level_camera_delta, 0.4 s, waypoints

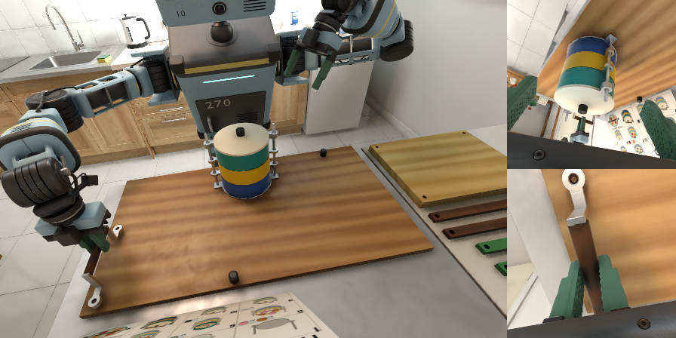R -391 469 296, 0 100 0, 99 0 16, 17. L 117 261 676, -46 84 -29, 54 0 -84, 110. Base. Camera 1410, -5 66 75, 100 7 0

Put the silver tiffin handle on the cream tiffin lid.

R523412517500521500483 L500500500500499499500 B499500500
